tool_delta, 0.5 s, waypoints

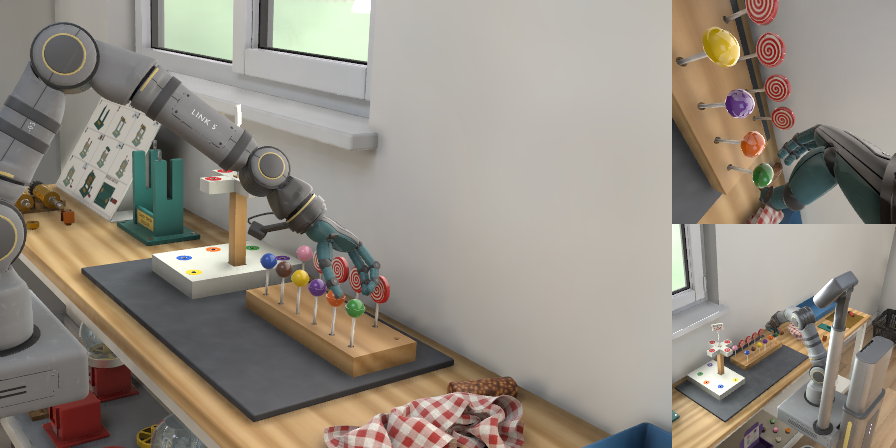R 44 416 1158, 30 81 -50, 82 5 58, 40, tips 12 13 105, 18 66 106, 3 66 105. Base. Camera 546, 1 26 96, 100 -5 0

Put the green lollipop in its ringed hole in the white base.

R506501524501500500501t500500500i500500500 B500500500
